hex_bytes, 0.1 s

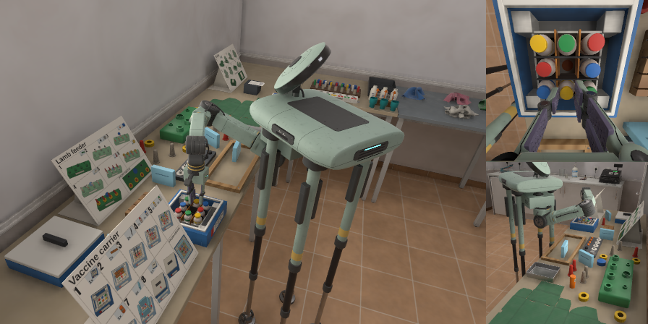R -129 858 1076, 0 100 0, -95 0 31, 26. Base. Camera 949, 3 53 85, 100 -7 0

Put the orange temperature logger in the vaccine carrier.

7E780173F800800800C83800800800
